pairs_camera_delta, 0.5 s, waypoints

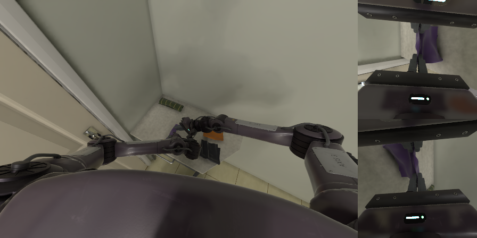R -13 56 738, -73 13 67, -55 -69 -47, 3. L -50 111 705, -53 -13 83, 55 69 46, 3. Base. Head 9 57. Camera 1556, 0 -54 -84

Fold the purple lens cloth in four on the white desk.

R: position x=+30 y=+17 z=-6 grip=+1 | L: position x=+29 y=+17 z=-6 grip=+1 | base forward=+0 left=+0 turn_left=+0.0
